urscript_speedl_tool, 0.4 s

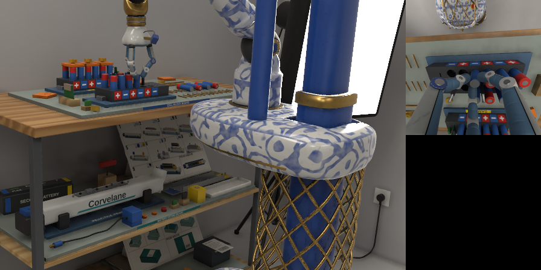R -194 225 1642, 5 100 3, -97 5 -24, 18, tips 0 -15 146, 16 8 146, -17 8 146. Base. Camera 1186, 1 24 97, 100 -5 0

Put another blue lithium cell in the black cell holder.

speedl(in_tool([0.000, 0.000, 0.000, 0.00, 0.00, 0.00]), a=5)
rq_move(218)
set_thumb([0.000, -0.009, 0.001])
set_index([0.009, 0.005, 0.002])
set_middle([-0.007, 0.004, 0.001])
set_base([0.000, 0.000, 0.000])
